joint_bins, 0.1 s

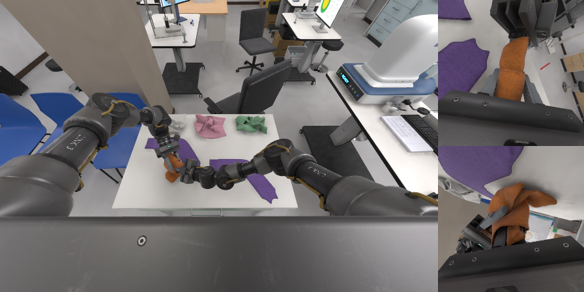R joints 51 -3 -123 78 26 -27 -146, 428 216 875, 43 81 -40, -85 21 -48, 8. L joints 75 14 -137 53 -59 64 10, 429 219 871, -69 -35 -63, -69 57 44, 45. Torso joints 872. Base. Camera 119 0 1553, 53 0 -85, 0 -100 0

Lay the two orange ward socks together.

129 127 127 126 126 129 126 22 128 128 128 128 128 128 128 100 128 128 128 128
